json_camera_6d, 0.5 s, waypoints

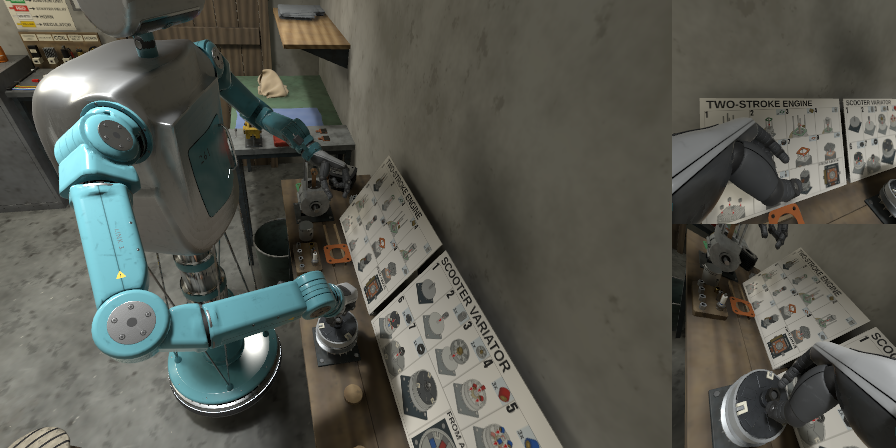R 6 220 822, -6 75 66, 67 -46 58, 13, tips 16 27 125, 15 66 125, 7 44 68. L 4 -88 1016, 10 99 -10, -98 9 -18, 15, tips 15 -26 124, 15 -69 125, 6 -44 74. Base. Camera 836, 6 -75 -66
{"right": {"position": [0.006, 0.220, 0.822], "rotation": [-0.741, -0.473, 0.478, 0.670, -0.459, 0.584], "gripper": 0.013, "thumb": [0.016, 0.027, 0.125], "index": [0.015, 0.066, 0.125], "middle": [0.007, 0.044, 0.068]}, "left": {"position": [0.004, -0.088, 1.016], "rotation": [0.167, -0.113, -0.980, -0.981, 0.086, -0.177], "gripper": 0.015, "thumb": [0.015, -0.026, 0.124], "index": [0.015, -0.069, 0.125], "middle": [0.006, -0.044, 0.074]}, "base": [0.000, 0.000, 0.000]}

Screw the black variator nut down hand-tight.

{"right": {"position": [0.007, 0.220, 0.824], "rotation": [-0.976, 0.095, -0.195, -0.209, -0.653, 0.728], "gripper": 0.013, "thumb": [0.015, 0.027, 0.125], "index": [0.015, 0.066, 0.125], "middle": [0.007, 0.044, 0.071]}, "left": {"position": [0.004, -0.088, 1.016], "rotation": [0.167, -0.113, -0.980, -0.981, 0.085, -0.177], "gripper": 0.015, "thumb": [0.015, -0.026, 0.124], "index": [0.015, -0.068, 0.125], "middle": [0.006, -0.043, 0.073]}, "base": [0.000, 0.000, 0.000]}
